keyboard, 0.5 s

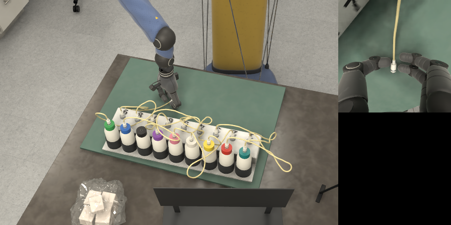R -121 1534 1339, 1 100 0, -50 1 87, 17, tips 0 -20 159, 15 20 160, -15 20 160. Base. Camera 1548, -6 77 64, 100 8 0

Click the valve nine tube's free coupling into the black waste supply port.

> x14 thumb 0 5 0 index 0 -7 0 middle 0 -8 0
